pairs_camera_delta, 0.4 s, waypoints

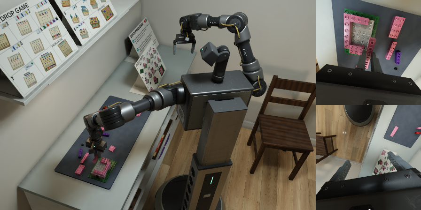R 163 -342 1886, -6 75 65, -97 10 -21, 110. L -353 294 1716, -6 75 66, -93 -27 23, 15. Base. Camera 2266, 6 -75 -66

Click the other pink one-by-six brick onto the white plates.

R: position x=+0 y=+0 z=+0 | L: position x=-9 y=+40 z=-17 rotation rx=-0.4 ry=-1.5 rz=-1.1 grip=-15 | base forward=+0 left=+0 turn_left=+0.0
